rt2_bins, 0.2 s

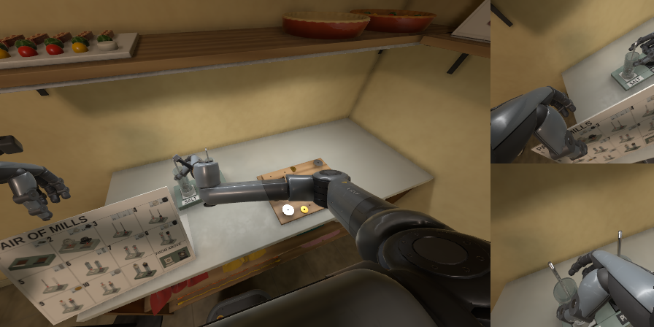R 607 104 178, 26 72 -64, 89 -44 -12, 39, tips 17 8 124, 27 84 125, 6 44 74, -13 40 66. L 434 356 337, -34 -9 -94, -90 -26 35, 59, tips 17 -9 124, 27 -85 125, 6 -85 125, -16 -85 121. Base. Head -16 47. Camera 127 -21 678, 66 -19 -73, -28 -96 0

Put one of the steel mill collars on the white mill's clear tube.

0 124 117 139 127 128 129 151 128 128 128 128 128 128 128 128 129 128 128 129 128 128 128 128 128 128 96 128 128 128 128 128 128 128 128 128 128 128 128 128 128 128 128 128
